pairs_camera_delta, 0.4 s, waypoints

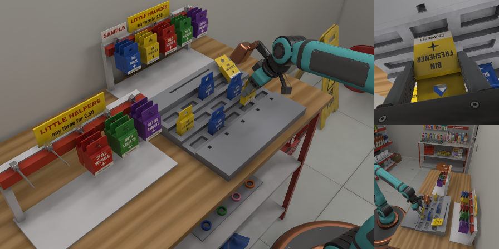R 213 -119 1255, -37 42 83, -69 47 -55, 57. Camera 854, 2 -74 -68

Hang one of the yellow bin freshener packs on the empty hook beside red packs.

position x=-45 y=-15 z=-88 rotation rx=+0.1 ry=-0.1 rz=+0.0 grip=-2
